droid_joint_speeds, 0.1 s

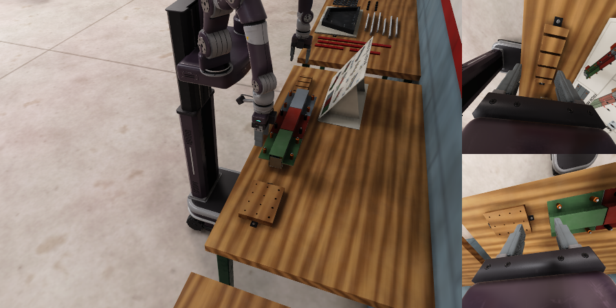R joints 36 13 40 108 0 18 -36, 308 -372 1075, 1 -1 -100, 1 100 -1, 60. L joints 33 23 35 116 -2 6 -121, 295 340 1034, -1 0 -100, 100 0 -1, 68. Torso joints 899. Base. Camera 553 -1271 1855, -28 68 -68, 93 36 -2

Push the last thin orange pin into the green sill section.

done
